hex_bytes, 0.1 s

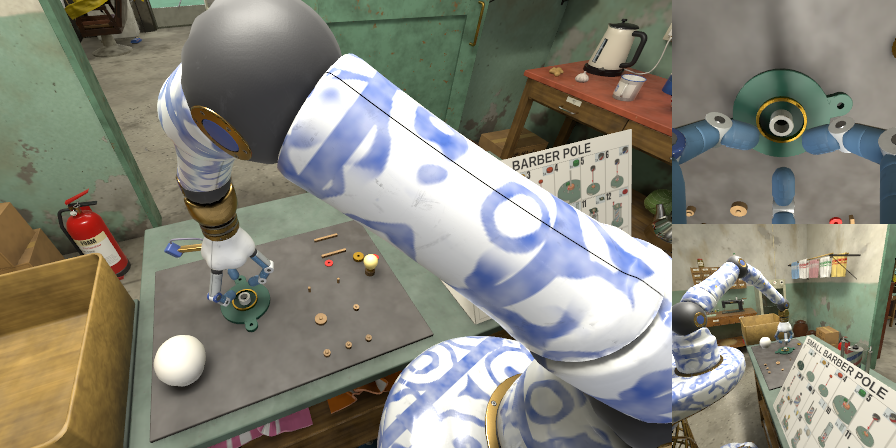R -194 527 415, 1 100 0, 38 -1 92, 34, tips 0 -29 133, 20 12 132, -21 11 132. Base. Camera 589, -1 66 75, 100 1 0

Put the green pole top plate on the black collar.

8077F68597EB80A7AFC2F800800800800800800800800800800800800
